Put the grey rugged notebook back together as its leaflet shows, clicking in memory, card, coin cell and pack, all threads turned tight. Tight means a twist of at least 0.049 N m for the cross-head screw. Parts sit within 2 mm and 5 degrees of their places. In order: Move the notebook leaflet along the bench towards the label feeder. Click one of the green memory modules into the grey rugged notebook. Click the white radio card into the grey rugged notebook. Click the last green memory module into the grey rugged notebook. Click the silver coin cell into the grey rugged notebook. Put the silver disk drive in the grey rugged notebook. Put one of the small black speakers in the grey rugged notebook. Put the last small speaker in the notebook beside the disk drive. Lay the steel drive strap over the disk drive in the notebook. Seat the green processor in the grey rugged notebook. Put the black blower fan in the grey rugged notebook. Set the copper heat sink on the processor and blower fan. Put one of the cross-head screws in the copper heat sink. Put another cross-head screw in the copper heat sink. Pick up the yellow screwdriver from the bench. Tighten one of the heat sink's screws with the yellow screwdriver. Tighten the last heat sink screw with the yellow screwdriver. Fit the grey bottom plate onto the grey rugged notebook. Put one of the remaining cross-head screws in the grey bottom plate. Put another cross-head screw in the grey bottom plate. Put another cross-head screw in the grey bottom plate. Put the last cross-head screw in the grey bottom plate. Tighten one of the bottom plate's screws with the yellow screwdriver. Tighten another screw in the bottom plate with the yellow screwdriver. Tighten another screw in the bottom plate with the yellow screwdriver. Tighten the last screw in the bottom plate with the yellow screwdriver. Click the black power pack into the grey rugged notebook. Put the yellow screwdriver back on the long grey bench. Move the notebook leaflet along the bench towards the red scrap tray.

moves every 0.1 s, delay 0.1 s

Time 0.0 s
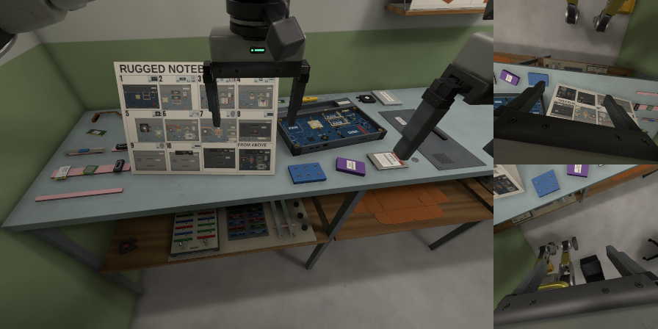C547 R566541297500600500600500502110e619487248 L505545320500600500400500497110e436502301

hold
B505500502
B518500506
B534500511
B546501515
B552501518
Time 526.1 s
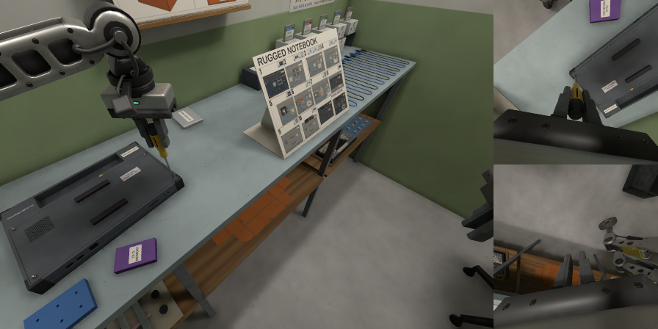C546 R600580289500600500471500404013e631522224 L453570336500600500401500512021e399525288

L499498500500532500500
L500496500499508500500
L501496500500480500500
L501498500500457500500
L500499500500447500500
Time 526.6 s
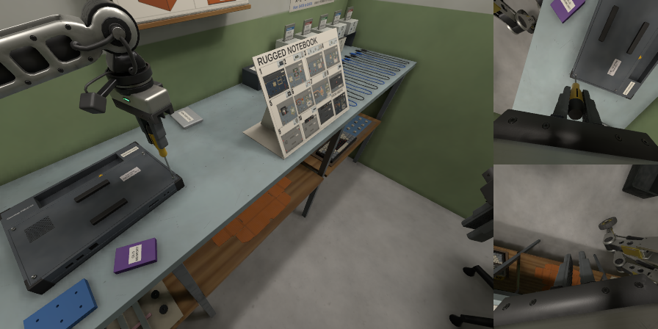C547 R600580289500600500471500404013e631522224 L453569336500600500415500553021e399525288

L501499500500446500500
L501500500500446500500
L501500500500445500500
L501500501500445500500
L501500501500445500500
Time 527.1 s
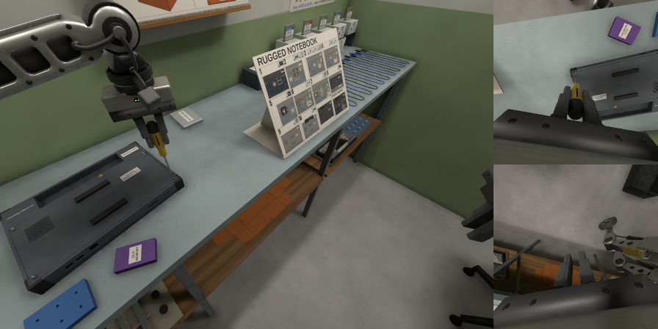C547 R600580289500600500471500404013e631522224 L453569336500600500413500450021e400525289

L501500501500445500500e500498501
L500500501500445500500
L500499501500446500500
L500500501500446500500
L500500501501445500500
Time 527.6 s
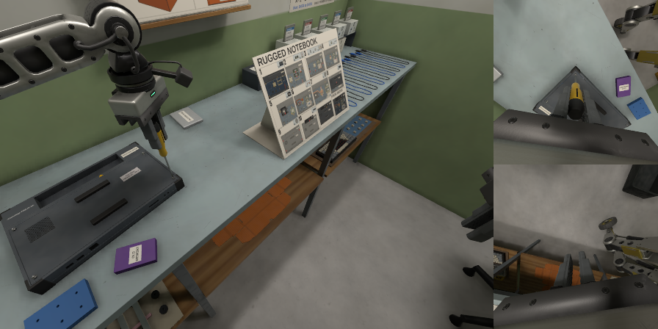C547 R600581289500600500471500404013e631522224 L454569336500600500497500400021e400525289

L500500500501445500500
L499500500500445500500e500498501
L499500501500445500500
L499500501500446500500
L499500500500446500500
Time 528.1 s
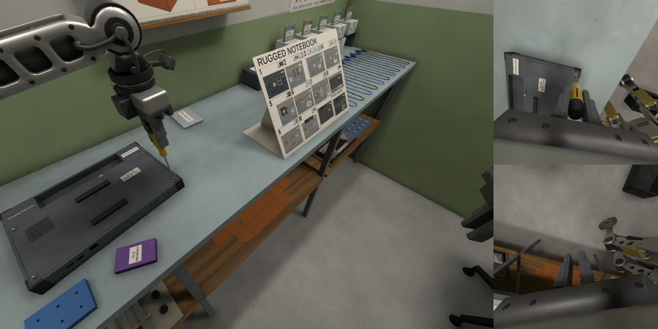C547 R600581289500600500471500404013e631522224 L453569336500600500578500437021e400525289

L499500500500445500500
L499500500500445500500
L499500500500445500500e499497500
L499499499500445500500
L499499499500445500500
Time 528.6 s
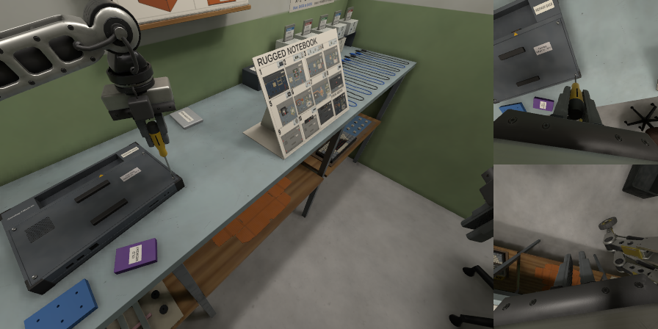C547 R600581289500600500471500404013e631522224 L453570337500600500591500542021e400525289

L500500499500449500500
L500500499500468500500
L500501499
L500503500
L500505500500500500500
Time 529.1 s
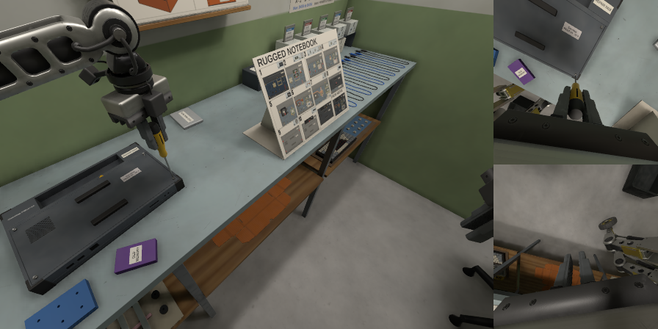C547 R600581289500600500471500404013e631522224 L453570336500600500543500590021e399526288

L500504500
hold
hold
L500501501499522500500
L500501501499545500500
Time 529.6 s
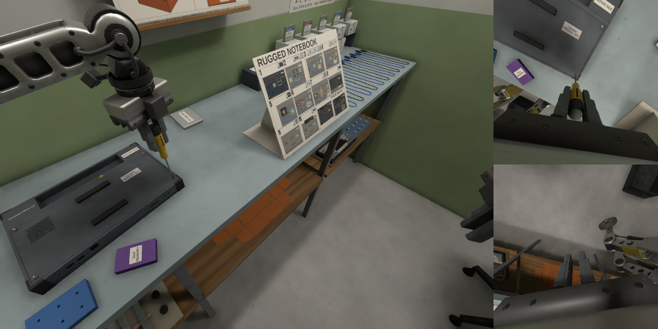C547 R600581289500600500471500404013e631522224 L453571336500600500546500589021e399526288

L501501501500554500500
L501501500500555500500
L501501500500555500500
L501501500500555500500
L501501500500555500500
